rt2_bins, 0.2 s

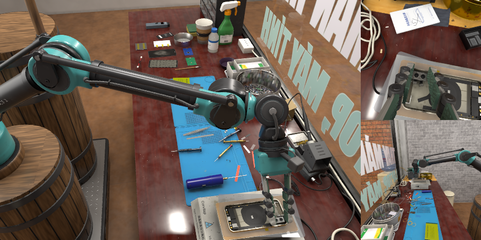R 635 797 152, 60 4 -80, -1 -100 -6, 26. Camera 954 514 802, -72 10 -69, 15 99 0

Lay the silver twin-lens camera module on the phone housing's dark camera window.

0 128 128 128 128 128 128 165
